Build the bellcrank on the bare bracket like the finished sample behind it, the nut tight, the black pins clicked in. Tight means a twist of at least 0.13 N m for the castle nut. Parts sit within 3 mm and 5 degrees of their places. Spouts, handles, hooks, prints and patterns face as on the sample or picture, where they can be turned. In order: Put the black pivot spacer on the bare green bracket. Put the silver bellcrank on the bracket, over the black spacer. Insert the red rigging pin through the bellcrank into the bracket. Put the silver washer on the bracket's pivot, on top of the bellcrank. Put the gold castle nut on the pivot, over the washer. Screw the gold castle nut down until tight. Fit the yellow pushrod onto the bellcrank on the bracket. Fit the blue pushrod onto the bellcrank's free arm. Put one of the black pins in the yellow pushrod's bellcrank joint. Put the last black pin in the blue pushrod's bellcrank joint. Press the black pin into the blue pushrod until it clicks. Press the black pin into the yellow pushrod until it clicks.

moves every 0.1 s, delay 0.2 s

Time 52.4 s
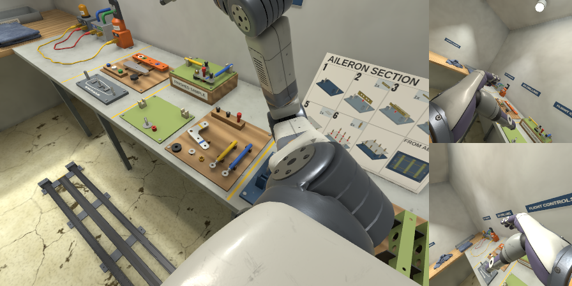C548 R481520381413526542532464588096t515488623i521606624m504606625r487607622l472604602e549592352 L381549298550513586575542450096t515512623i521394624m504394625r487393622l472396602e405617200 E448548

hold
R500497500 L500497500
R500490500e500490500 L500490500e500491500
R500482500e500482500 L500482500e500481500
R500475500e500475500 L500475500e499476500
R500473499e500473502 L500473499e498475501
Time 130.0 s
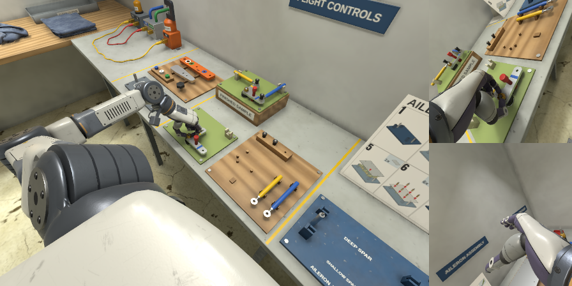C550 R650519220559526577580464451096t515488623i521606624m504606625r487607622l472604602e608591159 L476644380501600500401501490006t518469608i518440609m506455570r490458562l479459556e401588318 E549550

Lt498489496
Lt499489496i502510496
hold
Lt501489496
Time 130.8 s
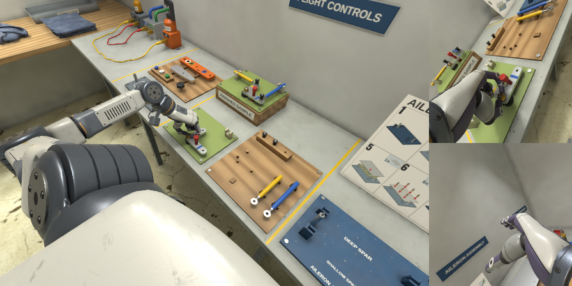C550 R650519220559526577580464451096t515488623i521606624m504606625r487607622l472604602e608591159 L476644380501600500401501490001t509466608i526444609m506455570r490458562l479459556e401588318 E549550

Lt509503500i493495500
Lt512503500i490496500
Lt509501500i492499500
Lt505498499i496503499
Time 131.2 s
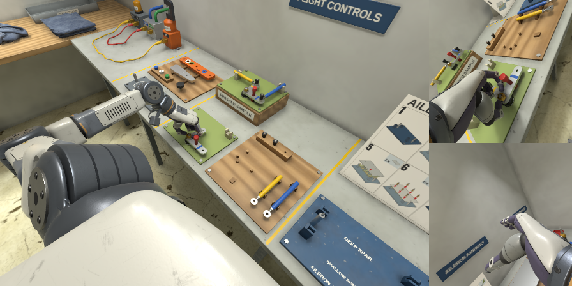C550 R650519220559526577580464451096t515488623i521606624m504606625r487607622l472604602e608591159 L476644380501600500401501490006t508468607i527439609m506455570r490458562l479459556e401588318 E549550

Lt502493498i500508498
Lt500490497i501511497
Lt498491497
L500501500
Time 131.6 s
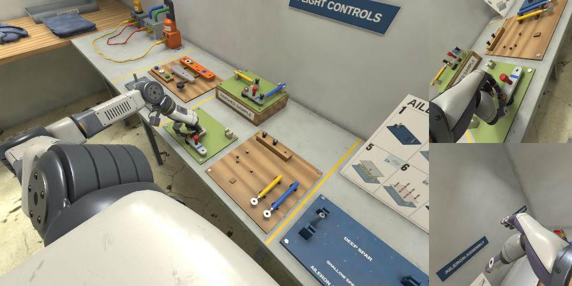C550 R650519220559526577580464451096t515488623i521606624m504606625r487607622l472604602e608591159 L476644380501600500401501490007t519469607i518439608m506455570r490458562l479459556e401588318 E549550

Li502509496
Lt498490496i503509496
Lt497490496
Lt497489496i503510496
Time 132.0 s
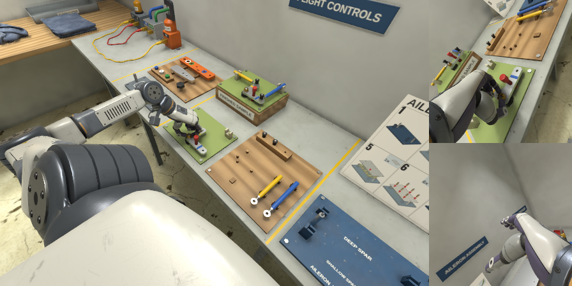C550 R650519220559526577580464451096t515488623i521606624m504606625r487607622l472604602e608591159 L476644380501600500401501490007t517469608i518440609m506455570r490458562l479459556e401588318 E549550

Lt498488496i502510496
Lt499488496
Li500509496
Lt498498499i503501499
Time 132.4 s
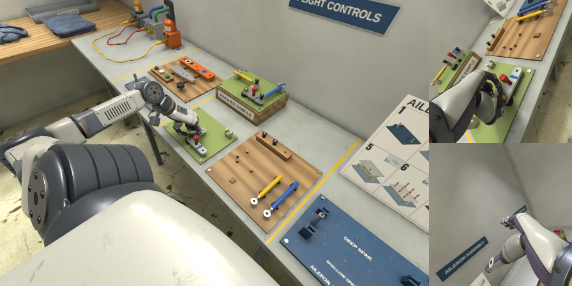C550 R650519220559526577580464451096t515488623i521606624m504606625r487607622l472604602e608591159 L476644380501600500401501490004t512468608i522441609m506455570r490458562l479459556e401588318 E549550

Lt496501499i504498499
Li503496500
Lt500503500i500495501
Lt506503500i494495500
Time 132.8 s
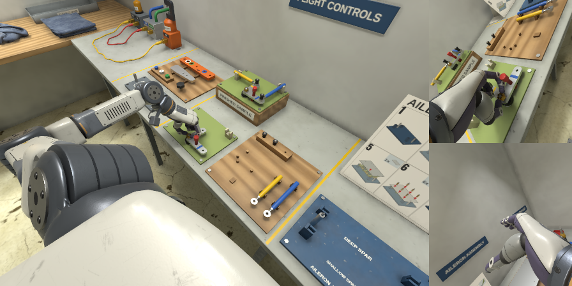C550 R650519220559526577580464451096t515488623i521606624m504606625r487607622l472604602e608591159 L476644380501600500401501490002t508466607i528443608m506455570r490458562l479459556e401588318 E549550

Lt511504500i490496500
Lt511503500i490497500
Lt507500500i494501500
Lt503495499i499506499
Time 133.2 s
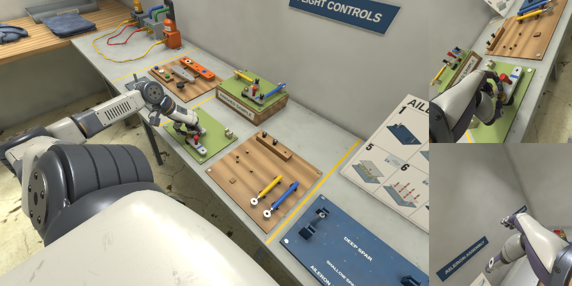C550 R650519220559526577580464451096t515488623i521606624m504606625r487607622l472604602e608591159 L476644380501600500401501490008t512469607i523437608m506455570r490458562l479459556e401588318 E549550

Lt501491497i502511497
Lt499491497i502510497
Lt498491497
Li501509496
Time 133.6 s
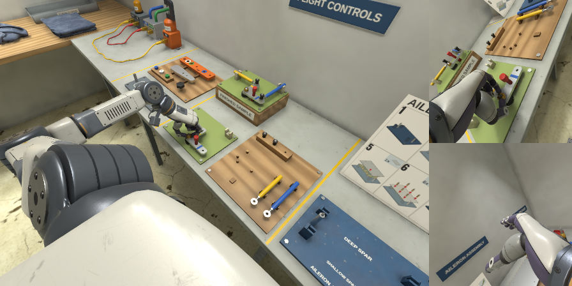C550 R650519220559526577580464451096t515488623i521606624m504606625r487607622l472604602e608591159 L476644380501600500401501490007t519469607i518439608m506455570r490458562l479459556e401588318 E549550

Lt498490496i502509496
Lt498490496
Lt497489496i503510496
Li503510495
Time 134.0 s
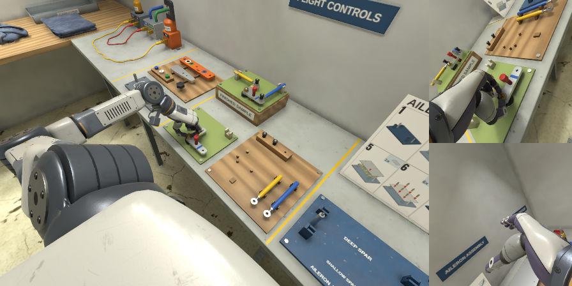C550 R650519220559526577580464451096t515488623i521606624m504606625r487607622l472604602e608591159 L476644380501600500401501490006t516469608i519440609m506455570r490458562l479459556e401588318 E549550

Lt499489496
Lt500489496i500509495
Lt498498500i502502500
Lt497500500i503499500
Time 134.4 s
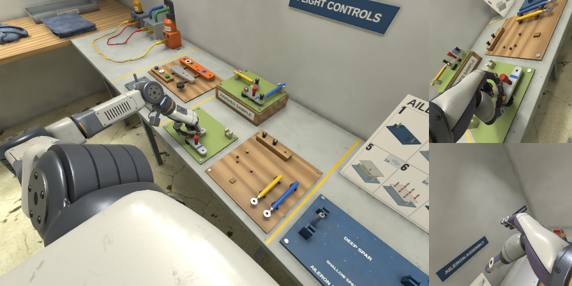C550 R650519220559526577580464451096t515488623i521606624m504606625r487607622l472604602e608591159 L476644380501600500401501490003t511467607i524442609m506455570r490458562l479459556e401588318 E549550

Lt496502500i503497500
Lt498502499i501496500
Lt504503499i497495500
Lt510504500i492495500
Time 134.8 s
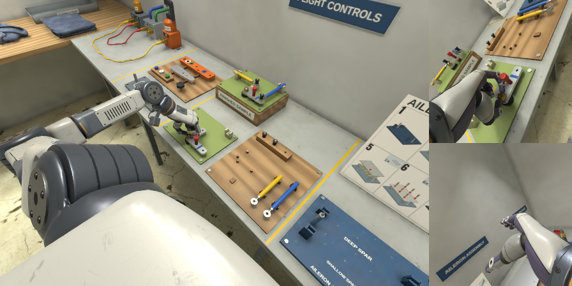C550 R650519220559526577580464451096t515488623i521606624m504606625r487607622l472604602e608591159 L476644380501600500401501490002t508466607i528443608m506455570r490458562l479459556e401588318 E549550

Lt512503500i490496500
Lt508501500i492499500
Lt504497499i496505499
Lt501493498i500509498
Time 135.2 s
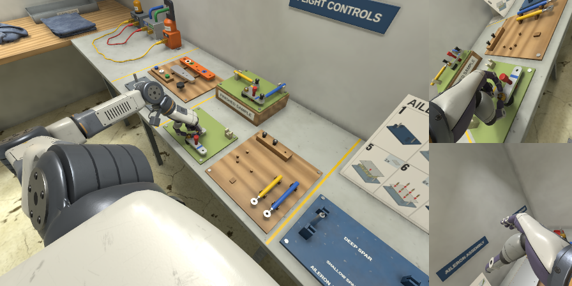C550 R650519220559526577580464451096t515488623i521606624m504606625r487607622l472604602e608591159 L476644380501600500401501490009t515470607i522436608m506455570r490458562l479459556e401588318 E549550

Lt501490497i502511497
Lt499491497
Lt498491497
Li502509496
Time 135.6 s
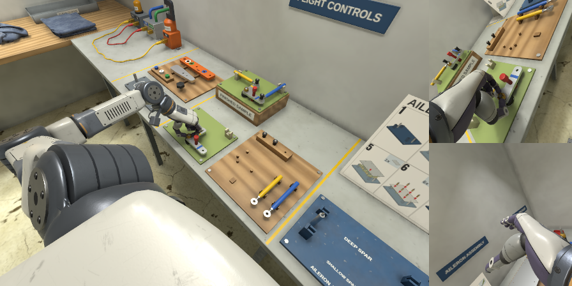C550 R650519220559526577580464451096t515488623i521606624m504606625r487607622l472604602e608591159 L476644380501600500401501490007t518469607i518439608m506455570r490458562l479459556e401588318 E549550

Lt497490496
Lt497490496i503510495
Lt498489496
Lt498489496i502510495
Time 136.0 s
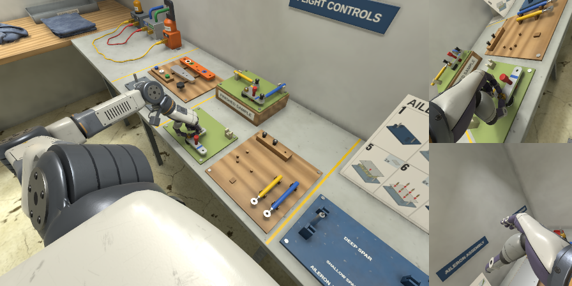C550 R650519220559526577580464451096t515488623i521606624m504606625r487607622l472604602e608591159 L476644380501600500401501490006t516469608i520440609m506455570r490458562l479459556e401588318 E549550

Lt500489497
Li500509496
Lt498499500i503501500
Lt496502499i504498500
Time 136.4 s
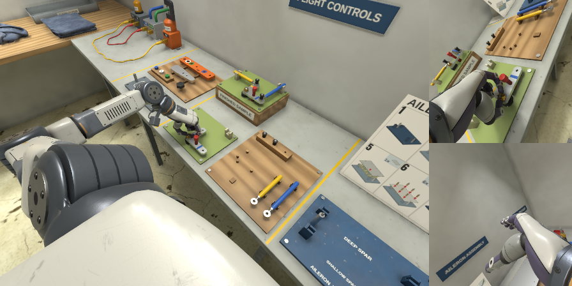C550 R650519220559526577580464451096t515488623i521606624m504606625r487607622l472604602e608591159 L476644380501600500401501490002t510466607i525442609m506455570r490458562l479459556e401588318 E549550

Li502496500
Lt502503499i499495500
Lt507503500i493495500
Lt512503500i490496500
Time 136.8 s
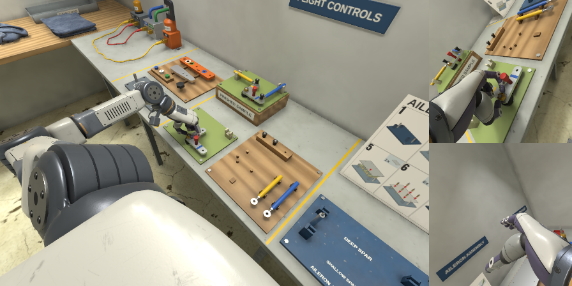C550 R650519220559526577580464451096t515488623i521606624m504606625r487607622l472604602e608591159 L476644380501600500401501490002t507466607i529442608m506455570r490458562l479459556e401588318 E549550

Lt510502500i491498500
Lt506499499i495502499
Lt502495498i499507498
Lt500491498i501510497
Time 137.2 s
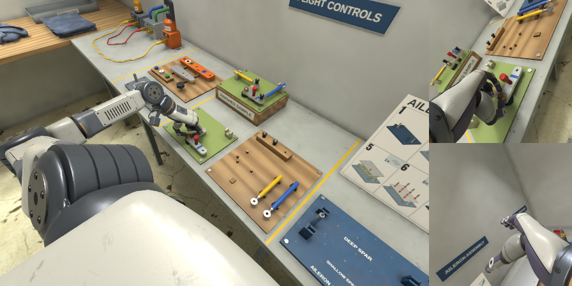C550 R650519220559526577580464451096t515488623i521606624m504606625r487607622l472604602e608591159 L476644380501600500401501490009t517470607i520436608m506455570r490458562l479459556e401588318 E549550

Lt499491498i502509497
L500501500
Lt498491497i502509496
Lt498491496i502509496
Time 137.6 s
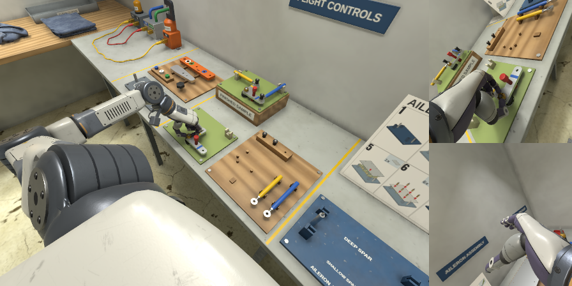C550 R650519220559526577580464451096t515488623i521606624m504606625r487607622l472604602e608591159 L476644380501600500401501490007t518469607i518439608m506455570r490458562l479459556e401588318 E549550

Lt497490496i502510496
Lt497489496i503510496
hold
Lt499489496i501509496
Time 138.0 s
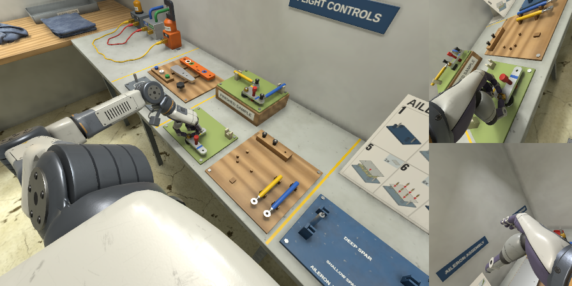C550 R650519220559526577580464451096t515488623i521606624m504606625r487607622l472604602e608591159 L476644380501600500401501490006t515468607i520440609m506455570r490458562l479459556e401588318 E549550

Lt501489496i500509496
Lt497498500i503502500
Lt496501500i504499500
Lt496502500i503496500
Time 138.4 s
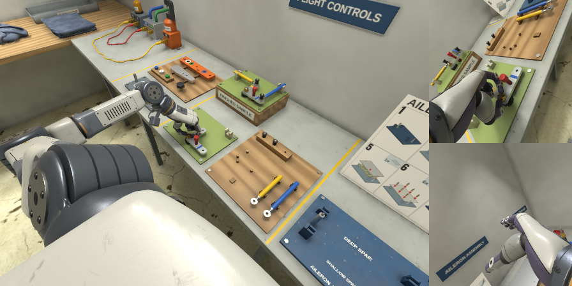C550 R650519220559526577580464451096t515488623i521606624m504606625r487607622l472604602e608591159 L476644380501600500401501490003t510466607i524442608m506455570r490458562l479459556e401588318 E549550

Lt500502500i501495500
Lt506503500i496495500
Lt511503499i491495500
Lt511503499i489497500
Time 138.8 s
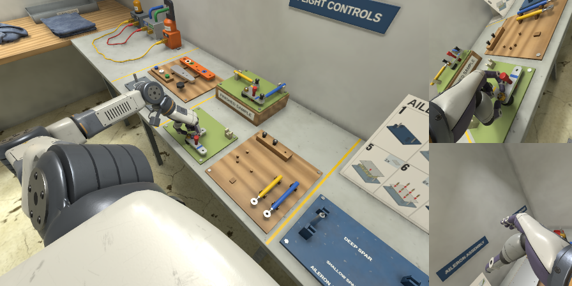C550 R650519220559526577580464451096t515488623i521606624m504606625r487607622l472604602e608591159 L476644380501600500401501490004t506467607i529440608m506455570r490458562l479459556e401588318 E549550

Lt507500499i493500499
Lt503496499i497506499
Lt501492498i501510497
Lt501491498i502511498
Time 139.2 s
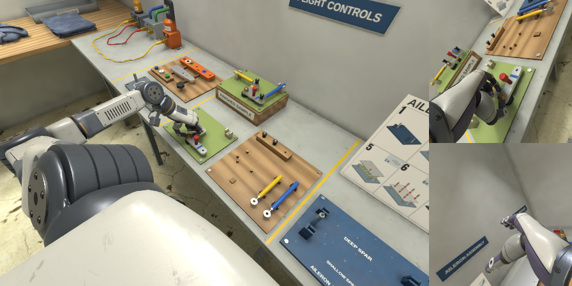C550 R650519220559526577580464451096t515488623i521606624m504606625r487607622l472604602e608591159 L476644380501600500401501490010t518470606i518436608m506455570r490458562l479459556e401588318 E549550

Lt499491498i502509497
Lt498491497
Lt497490496
Lt497490496i502509495
